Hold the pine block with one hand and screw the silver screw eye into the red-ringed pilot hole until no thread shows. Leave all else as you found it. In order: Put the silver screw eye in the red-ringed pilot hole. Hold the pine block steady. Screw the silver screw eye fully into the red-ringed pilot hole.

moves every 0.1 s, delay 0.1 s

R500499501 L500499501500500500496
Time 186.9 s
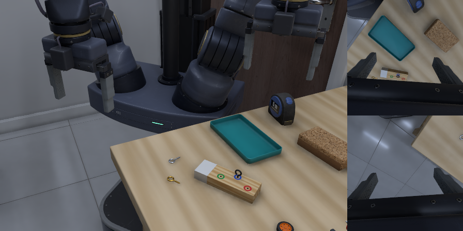C532 R454580389500600500590500456110e434503462 L550567397500600500590500456110e562500474

R500500502501501500500 L497501501501501499500
R499500505501503499496 L492504500503502498484
R498501508503507498500 L484510497508504496500
R498501512505511497496 L476516495513506493484
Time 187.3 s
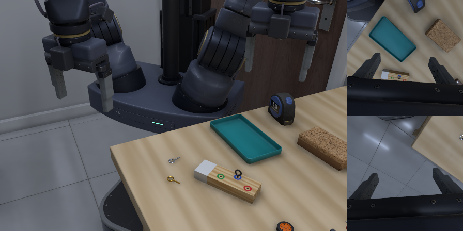C532 R454580390501600502588500453106e434503462 L548569396502600504589500454094e562499472

R498502515508514495500 L469522492516508491500
R498502518509517493496 L462525491518510489482
R497503520509519492500 L460526490519511487500
R498502520509520492496 L460526490519511486482
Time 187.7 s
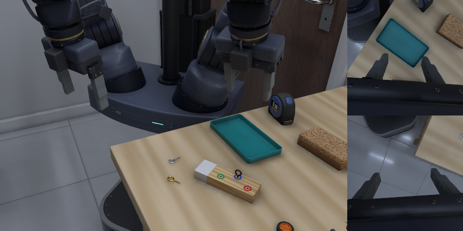C532 R454581396511599512576500435098e432503463 L534578393519595526582500443062e559497448

R498502520509520491500 L461526489519510486500
R499502520508520490496 L460526489518510485482
R498502519506520490500 L461525489517511484500
R499502519506520489497 L460525488517511483492
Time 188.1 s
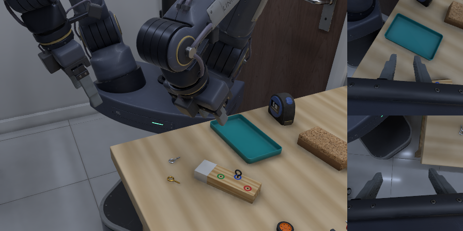C532 R453582403526595518556500417090e428501466 L520588388540580544574500433033e544505414

R499502516505518490500 L463523488515510484500
R499501514504515491500 L467521489512508486500e442541468
R500500511502511493500 L475516492509506490500e445528487
R500500507501508496500 L483510495505504494500e453514502
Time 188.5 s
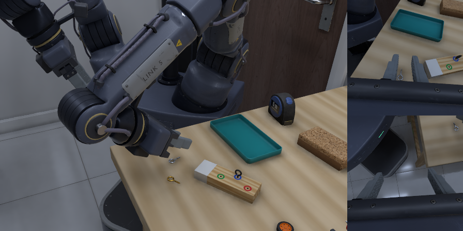C532 R453583410545588514530500405087e423500473 L502599382565555552562500422025e519523393

R500499504501504498500 L491505497502503497500e468506506
Le486502503
L500500500500500500500
R501500501
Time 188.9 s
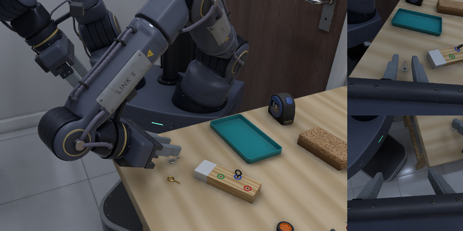C532 R453583411548587513525500403087e421499475 L499601381569550552560500420025e506527395

hold
L501503501
L502509501
L502512501
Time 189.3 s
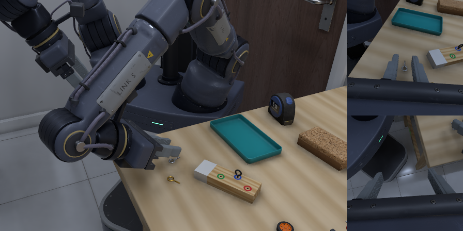C532 R453583411548587513525500403087e421499475 L499602381569550552560500420025e505527394

L501512500
L500510500
L500509501
L500505501
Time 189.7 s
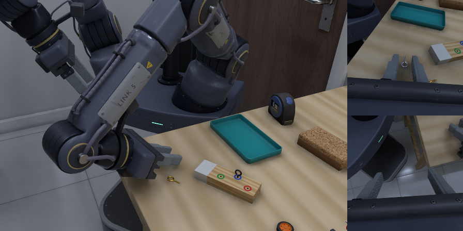C532 R453583411548587513525500403087e421499475 L499607381569550552560500420025e504530393

L501502501500500500475
hold
hold
hold
hold
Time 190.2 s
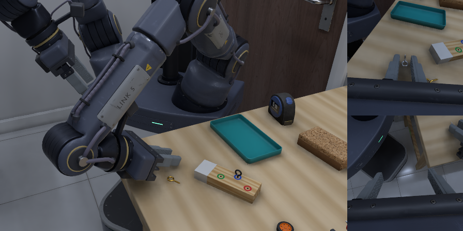C532 R453583411548587513525500403087e421499475 L499608381570549552560500420013e504531392

hold
hold
hold
R506501497500502499497 L502496500499500501500
R513502493501505497494 L503489500498500502500
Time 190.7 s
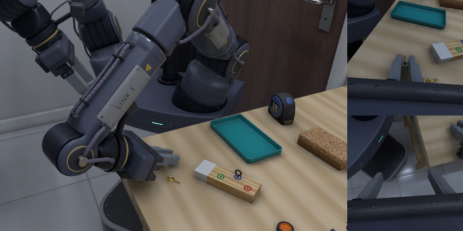C532 R453583411548587513525500403087e421499475 L499608381570549552560500420013e504531392

R526505486501510494500 L504476499498501503500
R536507480501514492495 L505467498496502505500
R544509474501517489500 L511467493492503511500
R548510470500519488496 L518473489488505517500
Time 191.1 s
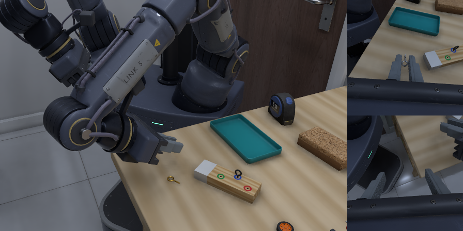C532 R465586404558581506510500400077e423501470 L501597380567557548558500419013e508524396

R550511469499520488500 L524484485485506522500
R551510469498520488495 L525493483483507526500
R549510468498520488500 L525497482483507527500
R549510468497520488496 L524497482484508528500
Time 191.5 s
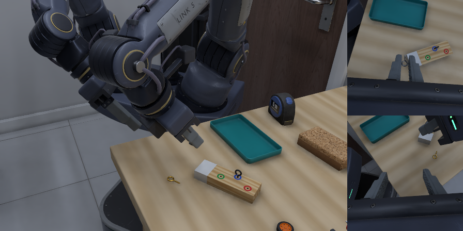C532 R485591390570570487482500402068e427504461 L511592373546584528551500414013e528509407

R548509467495520488500 L524496482485508529500
R546509469495520488500 L523495483486507529500
R541511472495518490500 L521495484487507528500
R534512476495515492500e484536465 L520494485488507528500
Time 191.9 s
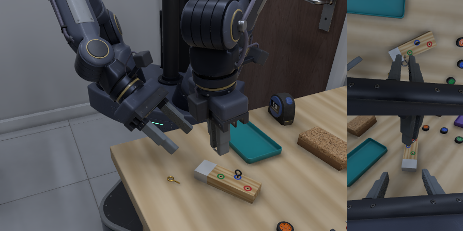C532 R506595376574557463455500411064e429511450 L521591365508600505541501409013e549501423

R523509483497510495500e478537470 L519496487489506526500
R513506491498505497497e482528479 L517500488491505523500
R507502494498503498497e493516488 L515504490492505520500
R504501497499502499497e500506495 L515512490493505518500
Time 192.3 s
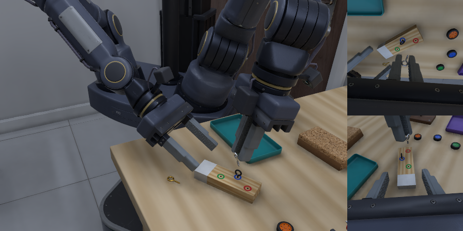C532 R515599370572550452444500417064e423524439 L528590359472596492532502405012e557500433

R501500499500501500497e501502499 L514519492494504515500
L509518495496503510500
L505513499498501505500
L501506501499500502500
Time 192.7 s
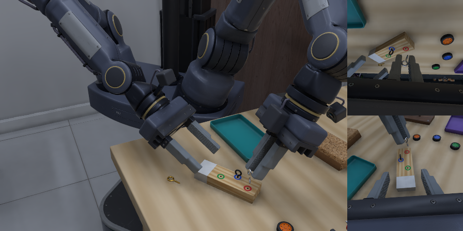C532 R515600369571550451443500418061e422526438 L534597356453588487527501404012e559502429

L500501501
hold
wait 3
R499499503 L499498502
L498498502500501500500
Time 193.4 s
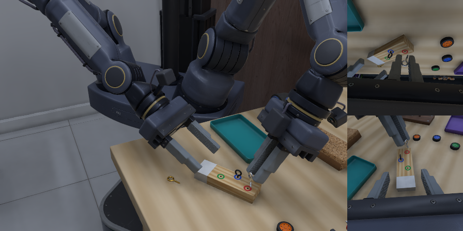C532 R515600369571550451443500418061e422526438 L534598355453587487527500404012e559503428

hold
hold
hold
R501503500
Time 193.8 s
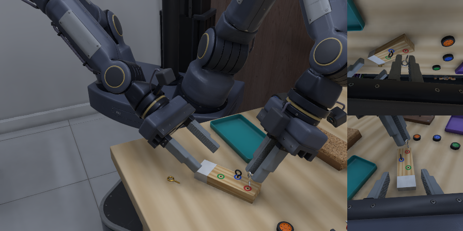C532 R515599369571550451443500418061e423525438 L533598356452587487527501404012e559503428

R503507499499500500496
R504511498
R504512498499500500491
R503512498
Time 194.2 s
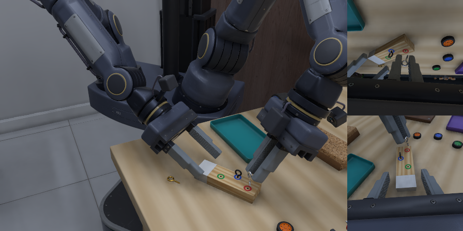C532 R516603368571550451443500418058e427524437 L533598356452587487527501404012e559503428

R503509499
R501505500
hold
hold
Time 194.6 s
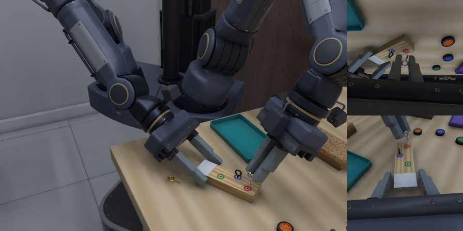C532 R517607367571550450443499418052e432526436 L533598356452587487527501404012e559503428

R500499502500500500460
R500499502500500500460
R500499501500500500460
hold
R499499501
R499499501500500500460
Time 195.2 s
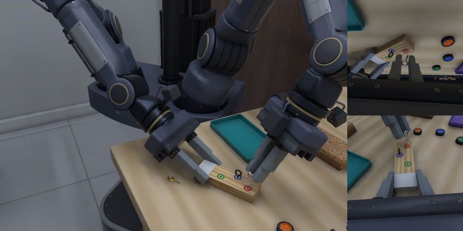C532 R517607367571550451443499418040e431526436 L533598356452587487527501404012e559503428

hold
hold
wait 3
L500499502503500501500
L500499502507501502500
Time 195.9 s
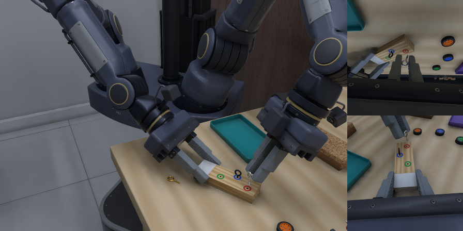C532 R517607367571550451443499418039e431526435 L533598356452587487527501404012e559503428

L500500501512502503500
L499499501516502504500
L499499502514502504500
R500499502 L499499502509502503500
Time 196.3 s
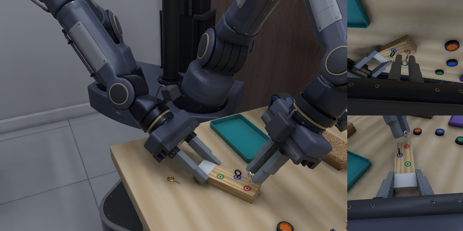C532 R517607367571550451443499418039e431526435 L533598356449586503524518405012e559506421

L500499502505501502500
hold
hold
hold
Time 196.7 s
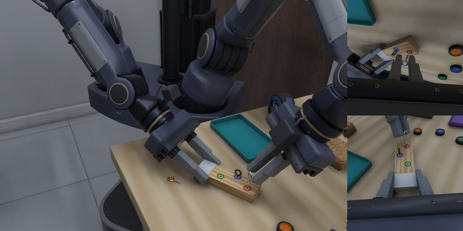C532 R517607367571550451443499418039e431526436 L534598356446583512522527406012e560508416

L499502500499500499500
L498504500
L499505501
L499504501499500500500
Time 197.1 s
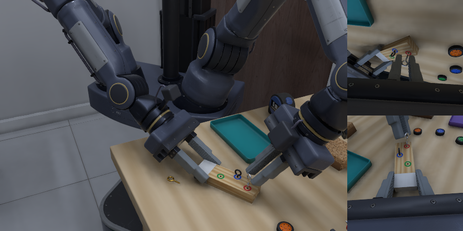C532 R517607367571550451443499418039e431526436 L533599356447584511522526406012e560508416

L500503501
L500503501500501500500
L500502501500507500500
L500501500500514500500
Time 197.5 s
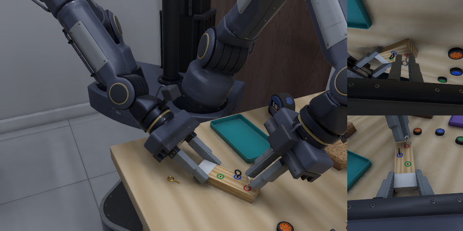C532 R517607367571550451443499418039e431526436 L533601356447584512520526406012e560509415

L500501500500517499500
L500501500499518499500
L499501500499518500500
L499501500499518500500
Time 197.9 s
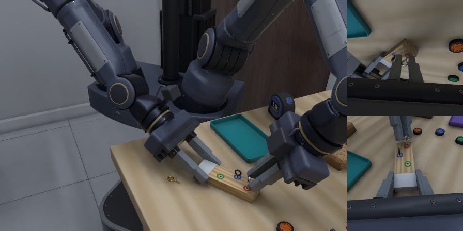C532 R517607367571550451443499418039e431526436 L533601355451584524497526404012e559512410

L499501500500518500500
L500501500500517499500
L500501500499511499500
hold
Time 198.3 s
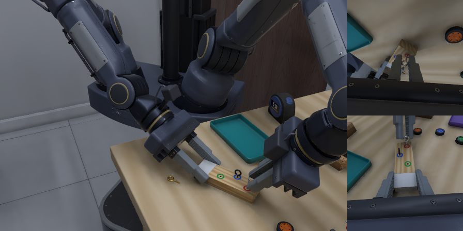C532 R517607367571550451443499418039e431526436 L533601355459584536473527407012e558516405

L499501501499500500500
hold
L499501501500500500510
L499501501500500500506
hold
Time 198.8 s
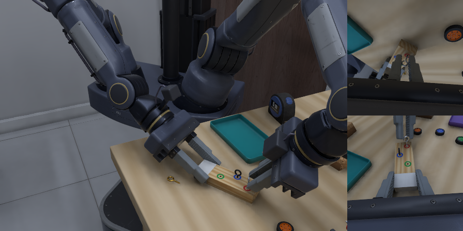C532 R517607367571550451443499418039e431526436 L533601355459584536472526408012e558517404

hold
L500498501499500499500
L500495501496499496500
L499492501492497492500
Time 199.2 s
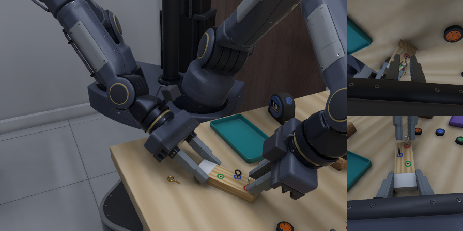C532 R517607367571550451443499418039e431526436 L533601355460584535473526407018e558517404

L497490502488492486500
L496489502486485481500
L496492502487475477500
L497495501489466476503
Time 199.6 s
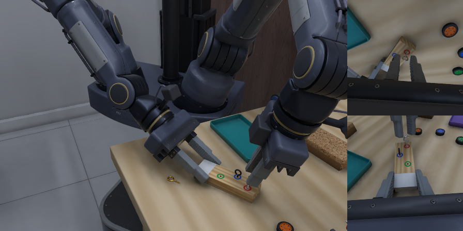C532 R517607367571550451443499418039e431526436 L532598355476596514493513401018e555508415

L497497500494459480500
L498498500497453485500
L499499501499451492500
L499499502500449497500
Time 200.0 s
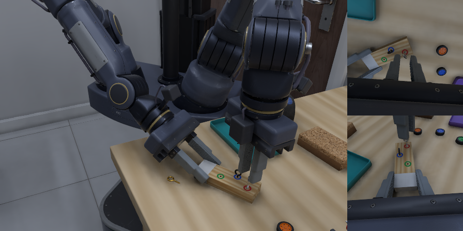C532 R517607367571550451443499418039e431526436 L531597355500600499554500416018e550502423

L500499501500449500500
L500499501500449500500
L499499501500450500500
L499499501500448500500
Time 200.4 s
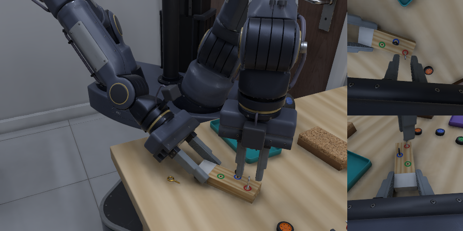C532 R517607367571550451443499418039e431526436 L531597355501600500597499475021e548502423

L500499501500449500500
L500499502500450500500
L499499502500449500500
L499499501500449500500
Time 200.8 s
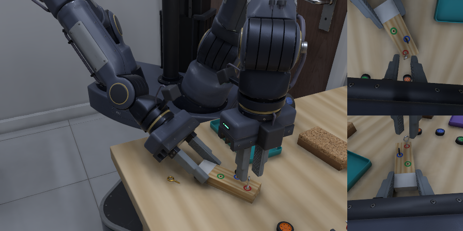C532 R517607367571550451443499418039e431526436 L531597355501600501588499548021e545501423

L500499501500450500500
L500499501499449500500
L499499501499450500500
L500499501500449500500
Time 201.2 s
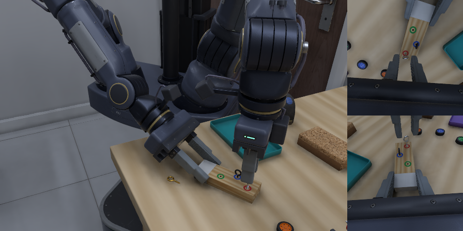C532 R517607367571550451443499418039e431526436 L531597355500600501532499595021e543501423

L500499501500450500500
L500499501499450500500
L499501502499450500500
L499503502500450500500
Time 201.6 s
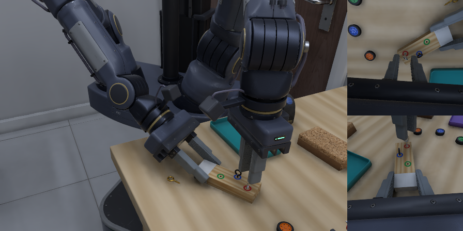C532 R517607367571550451443499418039e431526436 L531597355500600500460500592021e540500423

L499506501500451500500
L500507501500454500492
L500506501500463500500
L500503501500474500500
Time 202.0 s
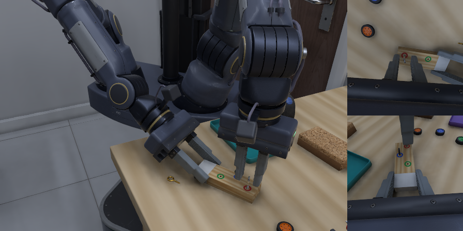C532 R517607367571550451443499418039e431526436 L531600355499600500411499545021e535500422

L500502501500486500500
hold
L500499501499499500500
hold
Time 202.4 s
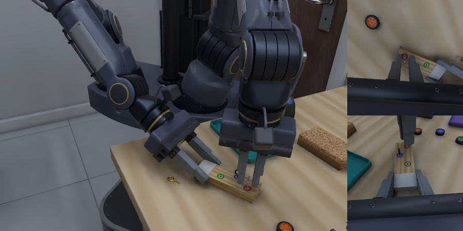C532 R517607367571550451443499418039e431526436 L531601355499600500404499529013e533500421

hold
hold
L500499502501501499496
L500499502501500499486
L500499502500500499500
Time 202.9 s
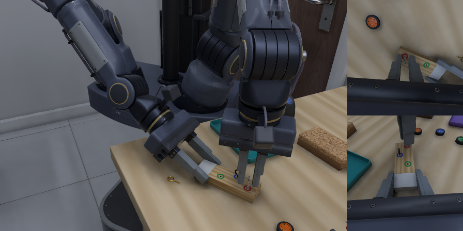C532 R517607367571550451443499418039e431526436 L531601355499600500404499529013e533500422

hold
hold
L499499501500504500500
L499499501500523500500
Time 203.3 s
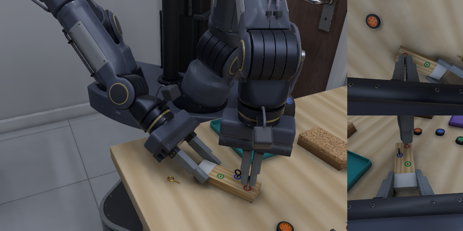C532 R517607367571550451443499418039e431526436 L532601355500600500404500529003e533500422

L499499501500544500500
L500500501500555500500
L500500501500558500500
L500499502500558500500
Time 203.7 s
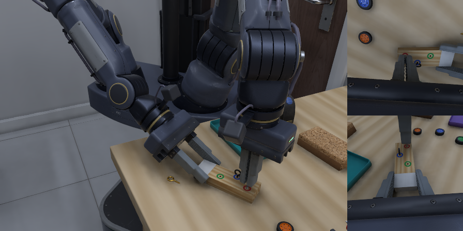C532 R517607367571550451443499418039e431525436 L531601355501600500431500573003e536501422

L499499502500557500500
L499499501500557500500
L499499501500557500500
L500499501500558500500
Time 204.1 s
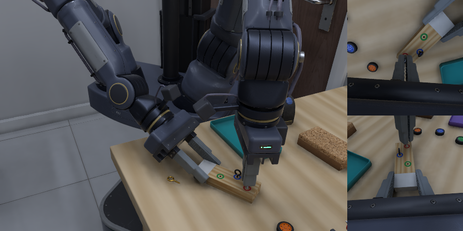C532 R517607367571550451443499418039e431526436 L531601355501600500509500600003e541501422

L500500501500557500500
L499500501501558500500
L499499501500558500500
L499499501500557500500
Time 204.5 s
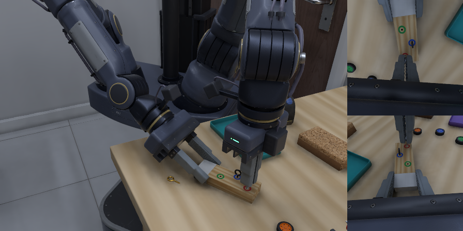C532 R517607367571550451443499418039e431526436 L532601355500600500580500560003e545502421

L500499502500557500500
L500499502500557500500
L499500502500558500500
L499500501500558500500
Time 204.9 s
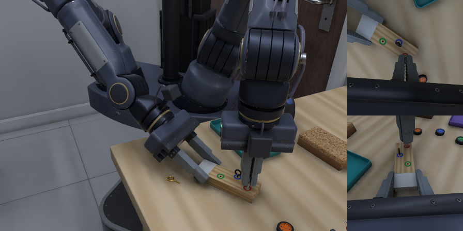C532 R517607367571550451443499418039e431526436 L532601355500600499598500481003e548502421

L499499501500557500500
L499499501500556500500
L499499501500557500500
L499500501500558500500
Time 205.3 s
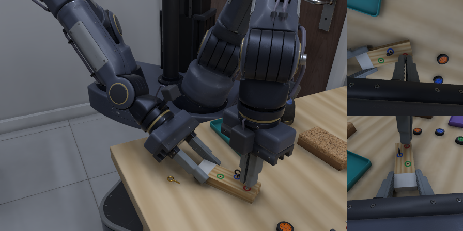C532 R517607367571550451443499418039e431525436 L531601355500600500551500414003e551503421

L500500501500557500500
L500499502500557500500
L500499502500557500500
L499499501500556500500
